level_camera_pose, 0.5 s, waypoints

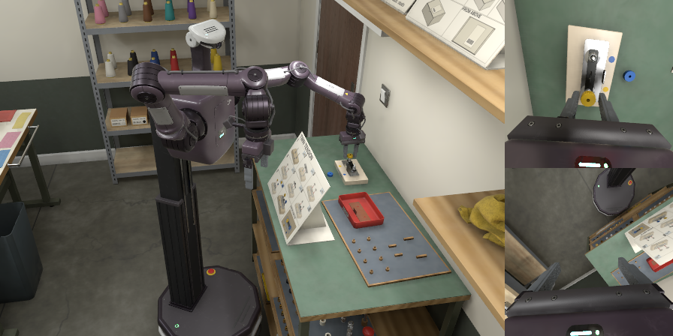R 6 741 1105, 0 100 0, 36 0 93, 110. L 450 1150 1864, 0 100 0, -99 0 -15, 37. Base. Camera 1238, -1 55 84, 100 1 0
R502685526500600500536500593110 L613788716500600500401500485037 B500500500

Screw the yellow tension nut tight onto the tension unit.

L612788716499600500407500464033
